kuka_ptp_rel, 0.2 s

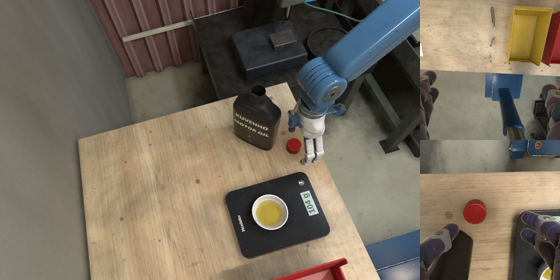R joints 150 67 100 -70 -53 -82, 462 -484 72, 4 6 -100, -3 100 6, 79, tips 0 -48 145, 12 47 146, -12 47 146. L joints 162 0 73 0 -87 90, 547 224 459, 0 0 -100, 0 -100 0, 126, tips 0 75 145, 12 -74 147, -12 -74 147. Torso joints 824. Camera 716 -167 838, -5 -46 -89, -96 26 -8

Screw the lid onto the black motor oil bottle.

R: PTP_REL {A1 0.91, A2 1.52, A3 -0.29, A4 -3.44, A5 -3.20, A6 0.05}
R: GRIP(78.5)
L: PTP_REL {A1 0.12, A2 -0.03, A3 0.12, A4 0.02, A5 0.02, A6 0.01}
